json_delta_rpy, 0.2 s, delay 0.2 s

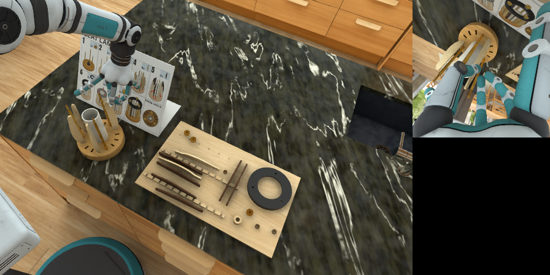R 570 189 206, -38 6 -92, -22 -97 3, 12, tips 0 -14 146, 113 -36 129, 9 11 147, -8 11 147, -109 -36 132. Base. Camera 267 -444 954, 45 32 -83, 66 -75 7

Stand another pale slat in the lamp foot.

{"arm": {"position": {"x": 15.9, "y": -48.5, "z": -19.4}, "rotation": {"roll": -1.4, "pitch": -3.6, "yaw": -7.9}}}
